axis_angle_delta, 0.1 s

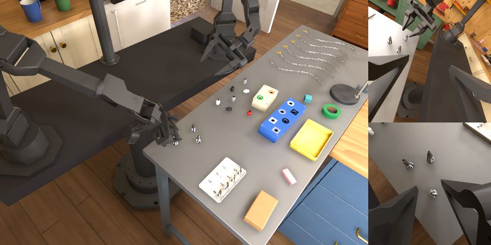R 377 -80 911, 22 51 -83, 92 -40 0, 38. L 295 136 1027, -9 -90 -42, -94 -6 33, 66. Camera 773 -408 1582, -48 43 -77, 65 76 2

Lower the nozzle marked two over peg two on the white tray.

right rotation: -0.48 -0.01 -0.88 0.1; gripper: 3.6
left position: 0.0 0.0 0.0; rotation: 0.00 0.99 0.15 0.1
